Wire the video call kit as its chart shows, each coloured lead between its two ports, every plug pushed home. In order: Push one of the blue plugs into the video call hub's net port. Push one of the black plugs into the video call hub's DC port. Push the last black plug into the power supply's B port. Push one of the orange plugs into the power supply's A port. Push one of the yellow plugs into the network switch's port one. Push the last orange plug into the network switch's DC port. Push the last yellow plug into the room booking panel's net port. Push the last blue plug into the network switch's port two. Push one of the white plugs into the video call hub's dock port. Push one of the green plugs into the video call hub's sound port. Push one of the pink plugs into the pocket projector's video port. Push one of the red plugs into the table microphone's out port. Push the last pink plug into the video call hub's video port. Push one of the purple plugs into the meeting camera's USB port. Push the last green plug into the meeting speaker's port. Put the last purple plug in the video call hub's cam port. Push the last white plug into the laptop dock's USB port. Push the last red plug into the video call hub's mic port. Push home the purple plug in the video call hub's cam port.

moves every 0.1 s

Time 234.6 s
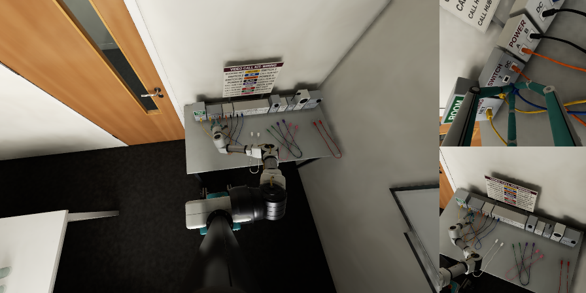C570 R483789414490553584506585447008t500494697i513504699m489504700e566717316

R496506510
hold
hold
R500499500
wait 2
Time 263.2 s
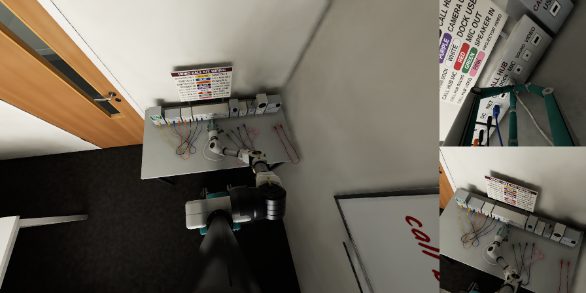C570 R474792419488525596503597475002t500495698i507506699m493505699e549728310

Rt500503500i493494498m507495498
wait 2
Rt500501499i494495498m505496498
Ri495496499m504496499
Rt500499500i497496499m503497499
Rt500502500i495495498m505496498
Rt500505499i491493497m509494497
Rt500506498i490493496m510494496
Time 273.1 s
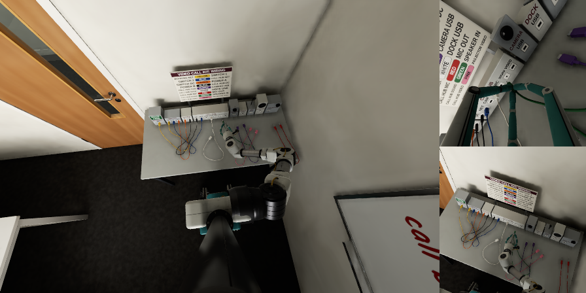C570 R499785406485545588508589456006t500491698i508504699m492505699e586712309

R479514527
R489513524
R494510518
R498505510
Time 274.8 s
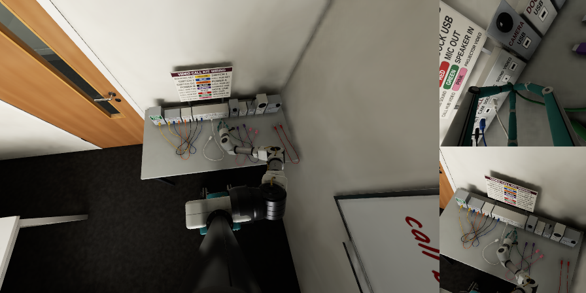C570 R496791415489544589505590456006t500491698i508504699m492505699e574717312

R498496502497504500500
R497494506495506499500
R496494508495506499500
R497497507
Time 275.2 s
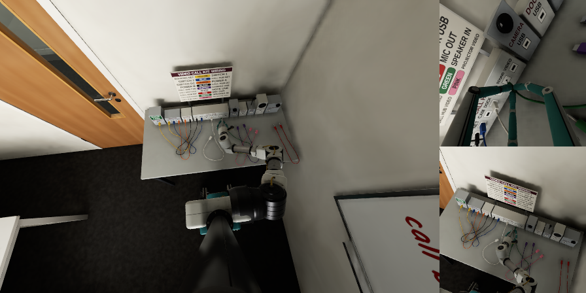C570 R496790417494548587503588452006t500491698i508504699m492505699e572717313

R498499506
R498500504
R498500503
R497500503
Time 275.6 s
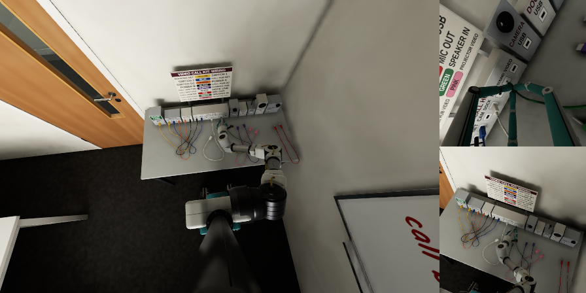C570 R495790418495549587503587451006t500491698i508504699m492505699e570717314

R498499504
R498498505
R499498505
R499498506
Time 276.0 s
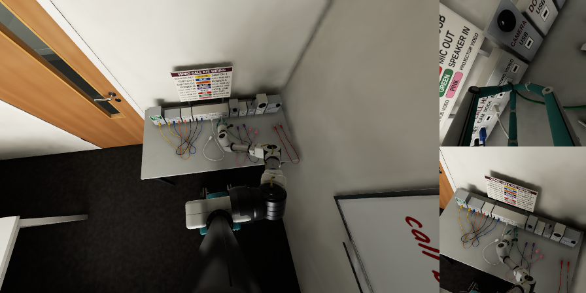C570 R495790420495549587503587451006t500491698i509504699m492505699e569717315

R499498507e498496504
R498497507e497495505
R499497506
R499498504
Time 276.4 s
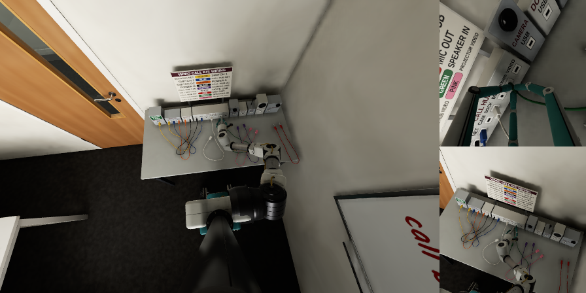C570 R495790422495549587503587451007t500491698i509505699m492506699e568716316

hold
hold
R500498501
R500498500501500500500t500499501i498499500m500498500
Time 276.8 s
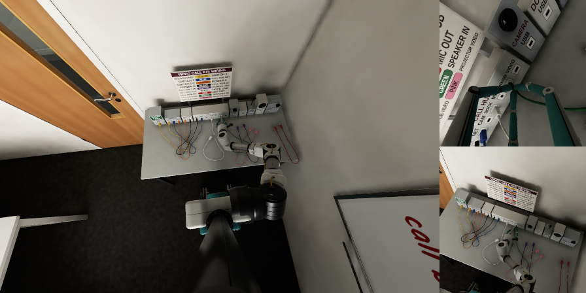C570 R495790422495549587503587451007t500491698i509505699m492506699e568716317

R501501498506499501500t500497501i501500501m498499501
R501504496510498501500t500495501i503502501m496501501
R501507493514497501500
R501508492515497501500t500498500i503502500m497501500
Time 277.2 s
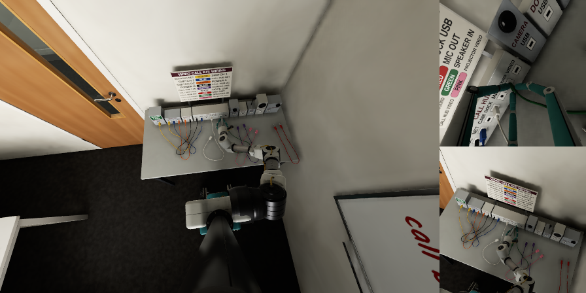C570 R495791421493539592503592461014t500486700i511507700m489507700e568718314

R500508491516497502500
R500507492515497502500
R499505494511497501500
Ri499499500
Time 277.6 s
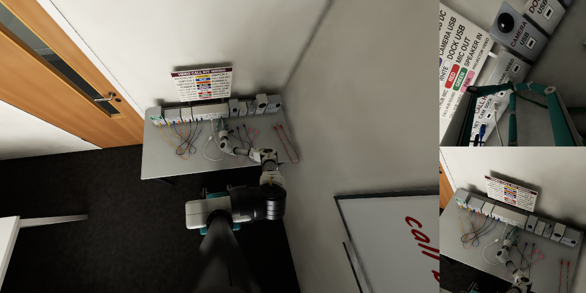C570 R495793419489525596503597475016t500486699i513508700m488507699e565723311

hold
hold
hold
Rt500503500i498499500m502499500
Rt500505500i496498500m504498500
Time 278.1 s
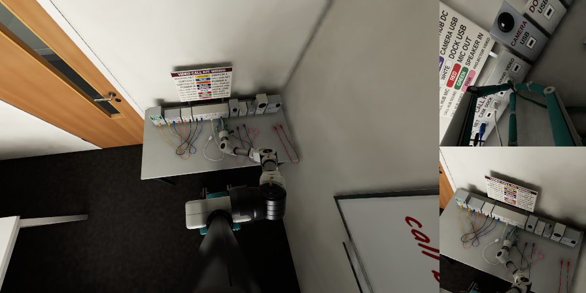C570 R495793419489524596503597476014t500487699i511506700m488507699e565723310

Ri496498500
Rt500502499i497498499m502499499
Rt500506497i492495496m508495496
Rt500508497i490494495m509494496
